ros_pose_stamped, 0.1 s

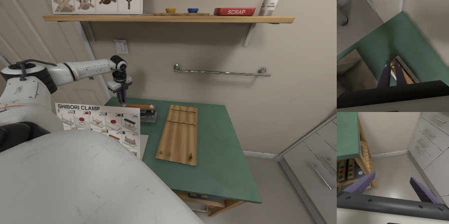R 395 -357 790, 70 12 -71, 17 -99 0, 128. L 373 681 939, -5 29 -96, 99 14 0, 16. Base. Head 42 42. Camera 132 56 1375, 55 50 -67, 67 -74 0
right_pose: {position: {x: 0.3952, y: -0.3567, z: 0.7895}, orientation: {x: -0.921, y: -0.080, z: -0.381, w: 0.032}}
right_gripper: {position: 0.1280}
left_pose: {position: {x: 0.3734, y: 0.6813, z: 0.9390}, orientation: {x: -0.648, y: -0.747, z: -0.095, w: 0.112}}
left_gripper: {position: 0.0158}
base: {forward: 0.0000, left: 0.0000, turn_left: 0.000}
head: {pan: 0.734, tilt: 0.733}

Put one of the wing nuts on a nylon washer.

left_pose: {position: {x: 0.3743, y: 0.6861, z: 0.9340}, orientation: {x: -0.648, y: -0.747, z: -0.097, w: 0.113}}
left_gripper: {position: 0.0087}
base: {forward: -0.0001, left: 0.0000, turn_left: 0.000}
head: {pan: 0.732, tilt: 0.733}
